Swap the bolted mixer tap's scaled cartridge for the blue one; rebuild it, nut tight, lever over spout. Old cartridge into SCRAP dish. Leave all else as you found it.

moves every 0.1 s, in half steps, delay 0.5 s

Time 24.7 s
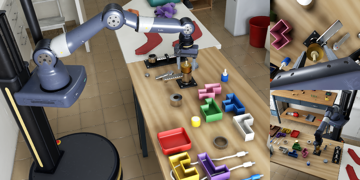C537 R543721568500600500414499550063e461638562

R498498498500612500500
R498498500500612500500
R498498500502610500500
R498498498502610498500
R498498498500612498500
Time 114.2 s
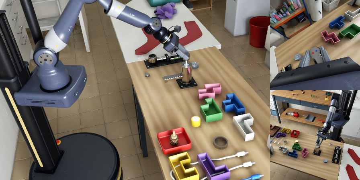C537 R545703568568572489484500401037e439606565

R496520498
R498522500
R498518500
R498524498
R498530498
R498536498
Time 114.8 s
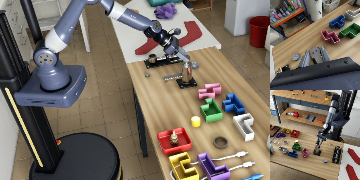C537 R545708568569572488485498401037e442609566

R498538498
hold
hold
R498528498
R498520498
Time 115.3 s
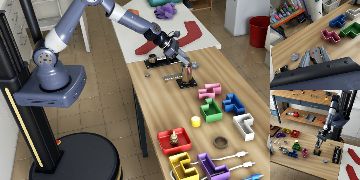C537 R545710568571570488485498401037e443610566

R498510498
R498504498
R498498498
R498496498
hold
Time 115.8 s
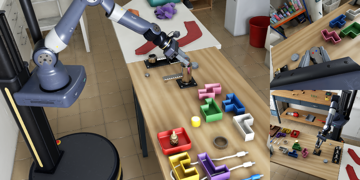C537 R545710568570570488485498401037e442610566

R498494498
hold
hold
R498496498
R498498498500500500525
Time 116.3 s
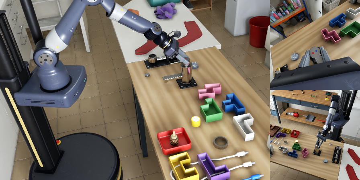C537 R545710568569572488485498401037e442609566

R498500498
hold
hold
hold
hold
R498496498
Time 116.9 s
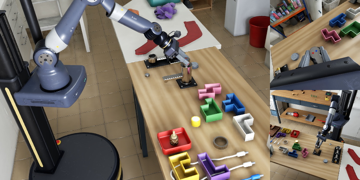C537 R545710568569572488485498401046e442609566

R496484498
R494468500
R480446502
R466432503
R446428506
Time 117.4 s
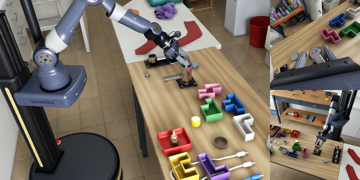C537 R545710568569572488485498401062e442609566

R435438509
R435452509
R444468506
R458482503
R474490502
